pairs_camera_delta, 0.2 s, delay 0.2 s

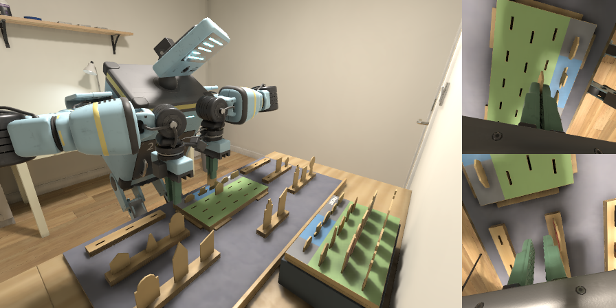R -151 116 593, -3 93 37, 76 26 -60, 14. L -61 65 715, -3 93 37, -76 -26 59, 2. Base. Camera 444, 3 -93 -36

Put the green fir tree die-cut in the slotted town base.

R: position x=-33 y=+36 z=-66 rotation rx=-0.2 ry=+0.0 rz=+0.1 | L: position x=-49 y=+41 z=-28 rotation rx=-0.3 ry=+0.0 rz=+0.1 grip=-2
